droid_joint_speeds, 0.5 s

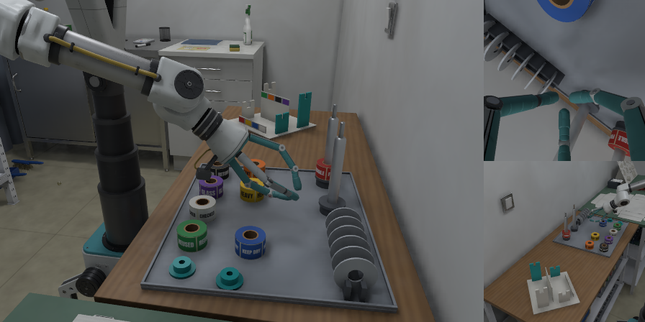R joints 48 81 -72 100 -132 21 121, 606 -431 96, 76 8 -64, -19 98 -10, 16, tips 0 -15 199, 12 7 199, -13 7 199. Torso joints 423. Base. Camera 604 -1086 466, -14 90 -42, 99 16 1

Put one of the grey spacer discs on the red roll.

[-0.24, -0.10, 0.03, -0.75, 0.01, -0.90, 0.14, 0.88, 0.000, 0.000, 0.000, 0.000, 0.000, 0.000, 0.000, 0.000, 0.000, 0.000, 0.000, 0.000, 0.000]
